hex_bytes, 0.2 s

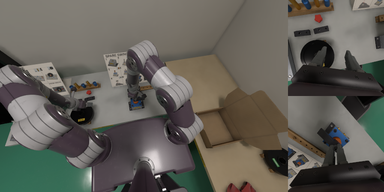R -68 751 371, 0 100 0, -44 0 -90, 12. L -419 728 311, 6 92 38, 99 -1 -15, 60. Base. Camera 900, 0 89 46, 100 0 0

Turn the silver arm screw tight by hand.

7FF80080080B8159DFFF78008008008008008005B6800800800
